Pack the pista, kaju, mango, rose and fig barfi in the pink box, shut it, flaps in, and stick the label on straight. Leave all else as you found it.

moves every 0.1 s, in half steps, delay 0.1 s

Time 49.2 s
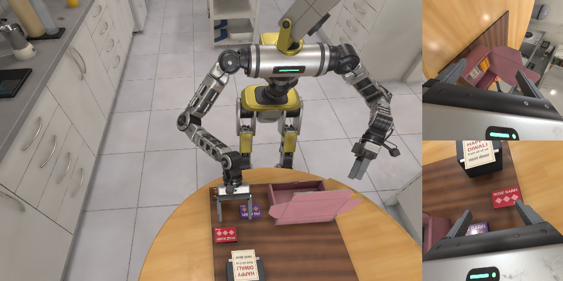C552 R512724329505574433400500492096e469695424 L621701358456557431469418452110e678694455

R465510478
R485504488
hold
hold
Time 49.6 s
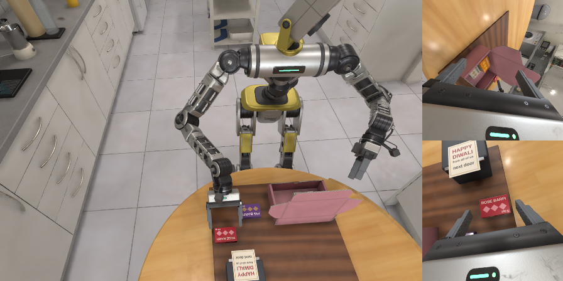C552 R505725324505574433400500492096e467692423 L621701358456557431469418452110e678694455

R501500502
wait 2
R501510497
R502520492
R500534486502502499500
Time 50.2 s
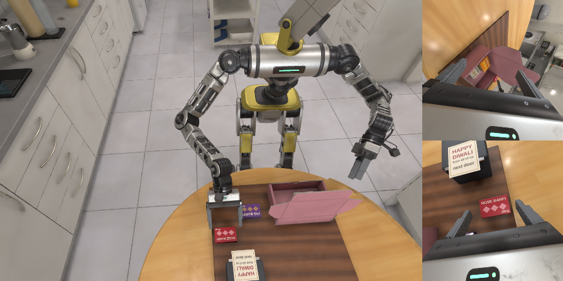C552 R505726324505574433400500492096e467693423 L621701358456557431469418452110e678694455

R499540481
R500540483
R503532486
R500524490
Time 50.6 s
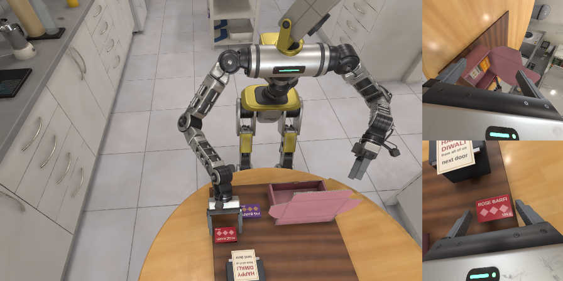C552 R505734320505574433400501493096e470694422 L621701358456557431469418452110e678694455

R501514494
R501506497
hold
hold
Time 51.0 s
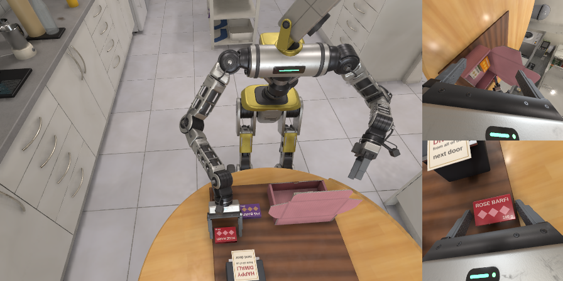C552 R505737319505574433400501493096e472695421 L621701358456557431469418452110e678694455

R497500499500500500480
hold
hold
hold
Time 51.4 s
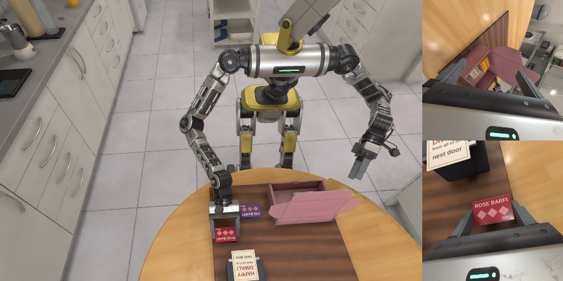C552 R505737319505574433400501493079e472695421 L621701358456557431469418452110e678694455

hold
R502500499498500501496
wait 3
R501488502
R503474505
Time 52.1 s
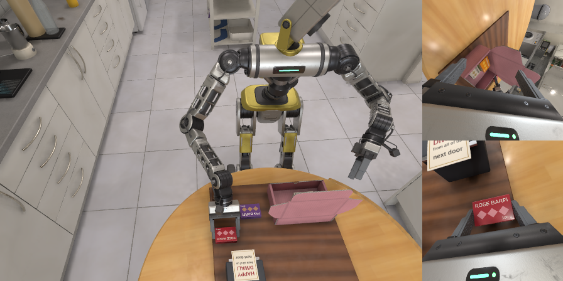C552 R505737319505574433400500493079e472695421 L621701358456557431469418452110e678694455

R512452514500500500500
R527442525
R552446542e503506505
R573456554e516516506
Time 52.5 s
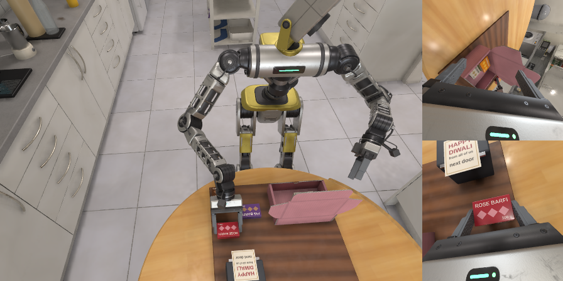C552 R508729322505574433400500493079e470694421 L621701358456557431469418452110e678694455

R583462562
R586464563
R588470559
R592476554500498500500
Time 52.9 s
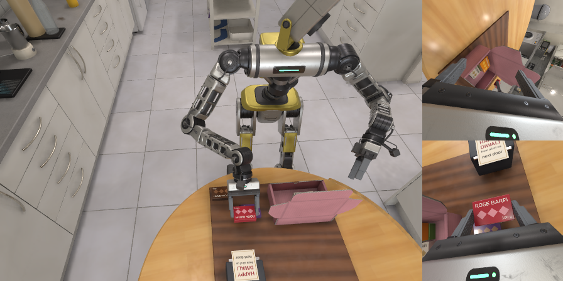C552 R525720334505574433400500493079e474697422 L621701358456557431469418452110e678694455

R598484545e563524482
R604492536e578524479
R608498531
R608500528
